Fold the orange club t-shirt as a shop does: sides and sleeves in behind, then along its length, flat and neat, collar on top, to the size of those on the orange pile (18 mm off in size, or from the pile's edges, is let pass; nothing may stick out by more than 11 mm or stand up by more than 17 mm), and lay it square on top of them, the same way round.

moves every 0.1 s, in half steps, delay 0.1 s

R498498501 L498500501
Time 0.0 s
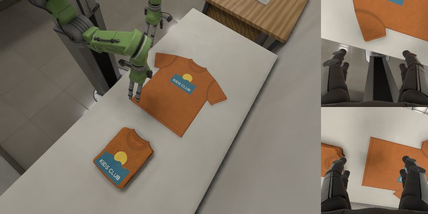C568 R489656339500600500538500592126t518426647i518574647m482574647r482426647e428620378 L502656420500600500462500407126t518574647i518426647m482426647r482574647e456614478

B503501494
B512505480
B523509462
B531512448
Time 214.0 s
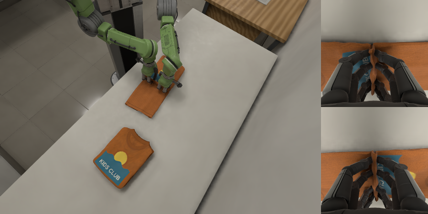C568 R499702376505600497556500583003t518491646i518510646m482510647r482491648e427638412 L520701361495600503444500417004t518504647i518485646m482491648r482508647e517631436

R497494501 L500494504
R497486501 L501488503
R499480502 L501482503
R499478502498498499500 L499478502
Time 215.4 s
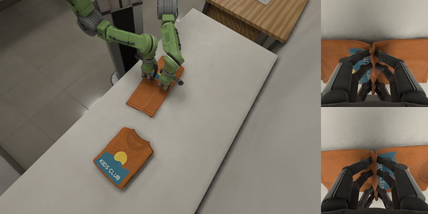C568 R499695376506600496555500583003t518491646i518510646m482510647r482491648e426637413 L521695361494600504444500417004t518505647i518485646m482491648r482508647e517630436

Rt500474501i500528501m500527500r500471499 Lt500529500i500477500m500472499r500530499
Rt500470501i500534501m500533500r500466499 Lt500534500i500470501m500466500r500534500
Rt500475500i500528501m500528500r500470500 Lt500527500i500474501m500470500r500529500
Rt500489499i500512499m500513499r500487499 Lt500512500i500488500m500487500r500513500
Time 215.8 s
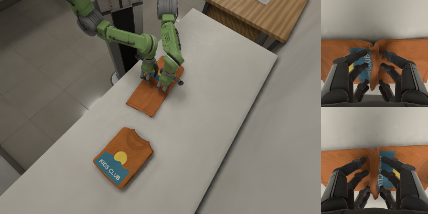C568 R499695376506600496555500583056t518464647i518536647m482536647r482465647e426637413 L521695361494600504444500417056t518536647i518464647m482465647r482535647e517630436

Rt500497500i500503500m500503500r500497500 Lt500503500i500497500r500503500
hold
Lt500499500m500501500
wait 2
R500504500 L499504502
R500508500 L499508502
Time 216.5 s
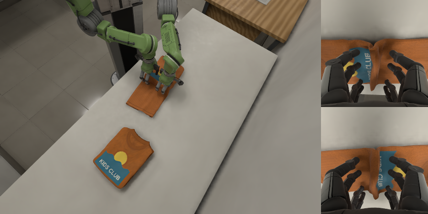C568 R499695376506600496555500583069t518458647i518542647m482542647r482458646e426637413 L521695361494600504444500417068t518542647i518458647m482458647r482542647e517630436

R499512502 L499510502501498498500
R499514502 L499512502
R499514502 L499514502
R499514502503500499500 L499512502
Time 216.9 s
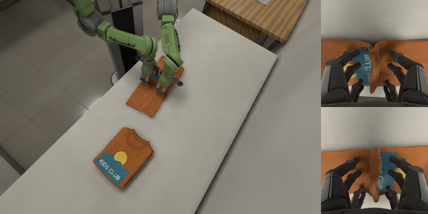C568 R499698376505600496555500583069t518458647i518542647m482542647r482458646e426637413 L521698362495600505445501416068t518542647i518458647m482458647r482542647e517630435

R499512502 L499510502
R500508500 L499508502
R499504502 L499506502
hold
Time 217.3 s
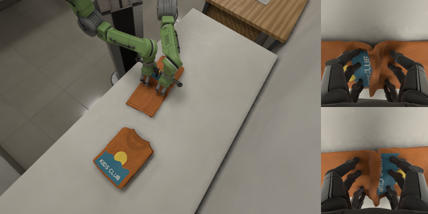C568 R499700376506600497555499583069t518458647i518542647m482542647r482458646e427638412 L521700361495600505445501416068t518542647i518458647m482458647r482542647e517631435

R499500502
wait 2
R499502502 L499502502
R499504502 L499506502
R500506500 L499508502
